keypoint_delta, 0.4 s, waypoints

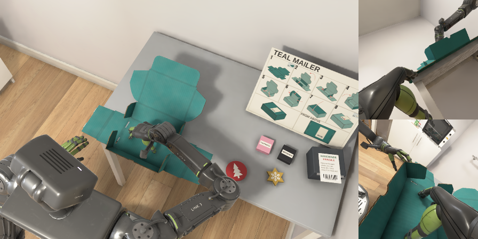R -130 1319 608, -1 100 0, -82 -1 57, 96, tips 15 -12 123, 24 106 124, 7 106 125, -10 41 66, -22 39 59. L -390 1404 609, 69 41 60, -32 91 -26, 96, tips 15 12 123, 21 -106 124, 4 -106 125, -12 -107 121, -27 -102 103. Base. Camera 2136, 1 88 48, 100 -1 0

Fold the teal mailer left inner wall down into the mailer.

R501511498502500498502502499t500500500i501499501m500501500r500499499l500500500 L521528502495479535465470531t500500500i500500500m500500500r500500500l499497498 B500500500
